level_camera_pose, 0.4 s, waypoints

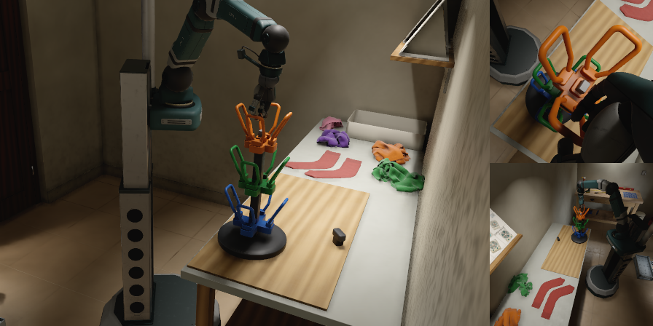R 56 404 1297, -32 82 -48, 34 57 75, 14, tips 17 26 106, 17 67 108, 7 43 72. Base. Camera 1727, 3 39 92, 100 -7 0
R514601574468582452534557575014t500500500i500500500m500500500 B500500500

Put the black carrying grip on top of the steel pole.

R515591576469582452532557576014m500500502
